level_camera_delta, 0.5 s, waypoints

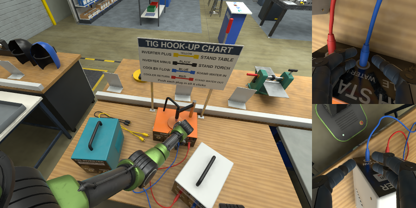R 209 789 26, -35 93 13, -75 -36 55, 28, tips 0 -23 145, 12 22 146, -12 22 146. L 150 901 463, 28 95 11, -96 27 12, 27, tips 0 23 146, 12 -21 146, -12 -22 147. Base. Camera 978, 0 74 67, 100 0 0

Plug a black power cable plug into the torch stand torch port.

R548489488485459484501t500500500i500500500m500500500 L472441481497504501499t500500500i500500500m500501499 B500500500
